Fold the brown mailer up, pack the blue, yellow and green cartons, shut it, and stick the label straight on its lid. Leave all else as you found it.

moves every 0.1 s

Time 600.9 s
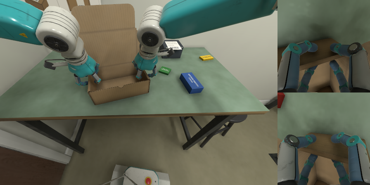C548 R507565342494592539447530421042t500472623i528500623m500528623r472500623e566488286 L453566330489593535415473545039t500526622i526500622m500474622r473500622e392491293 E508548

R508460479484501498500t500499500i502500500m500502500r498500500 L507456475483502496500t500503501i503500501m500497501r498500501
R516467474485501498500t500495500i505500500m500506500r494500500 L507459466485505497500t500505500i506500500m500494500r495500500
R525476470489503499500t500499500i502500500m500501500r498500500 L506462459488509499500t500501500i502500500m500499500r499500500
R533483468493505500500t500494500i506500500m500506500r494500500 L506463454490512500500t500505500i505500500m500495500r495500500
R538488467495505500500t500498500i502500500m500501500r499500500e545487494 L506464452492514500500t500501500i501500500m500499500r499500500
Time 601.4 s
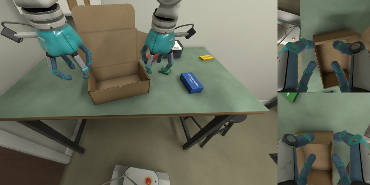C548 R517550327497598518444513418051t500468623i532500623m500532623r467500623e582478287 L456545311495599512421489560049t500532623i531500623m500469623r469500623e388479294 E508548

R540490466496505500500t500493500i507500500m500507500r493500500 L505465452493514499500t500505500i505500500m500495500r495500500
R539490467497506500500t500498500i502500500m500502500r498500500 L505467454494514499500t500501500i501500500m500499500r499500500e500483502
R539491467497506500500t500493500i507500500m500507500r493500500 L505472461495512500500t500503500i504500500m500496500r496500500e503484505
R540491467497505500500t500499500i501500500m500502500r499500500 L503480472496509500500t500502500
R540490467497505500500t500493500i507500500m500507500r493500500 L502488484497505500500
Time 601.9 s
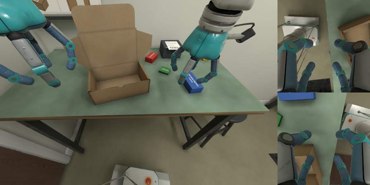C548 R539545309498599513436509424065t500460623i539500623m500539623r461500623e606472280 L459529289498600503437496578058t500536623i535500623m500465623r464500623e387471295 E508548

R538489467497506500500t500499500i501500500m500502500r498500500 L500494493
R538490467497506500500t500493500i508500500m500508500r492500500
R539490467497505500500t500499500i501500500m500501500r499500500
R540490467497505500500t500493500i508500500m500508500r492500500
R539490467497506500500t500499500i501500500m500501500r499500500
